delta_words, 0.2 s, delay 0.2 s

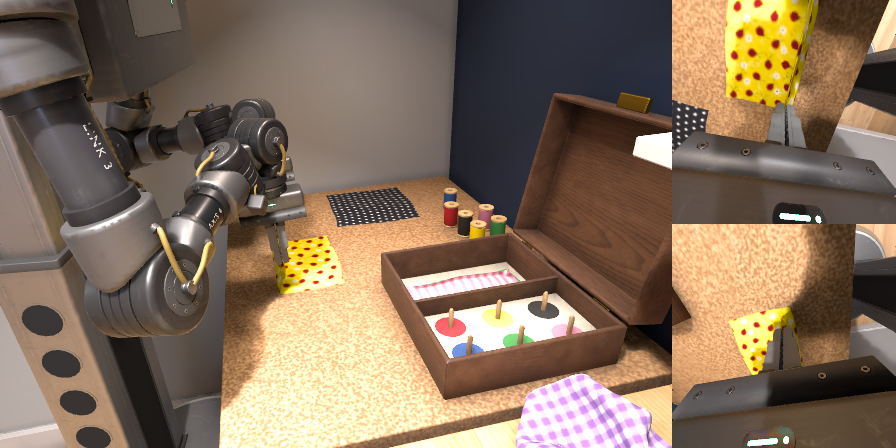R -122 394 693, 7 100 -3, -98 6 -20, 2. L -153 393 853, 10 98 -17, -98 7 -19, 2. Camera 461, -3 44 90, 100 6 0

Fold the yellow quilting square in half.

R right 52 down 8 away 11 tipnear 1 tipleft 1 open 2 L right 52 down 8 away 11 tipleft 2 open 3
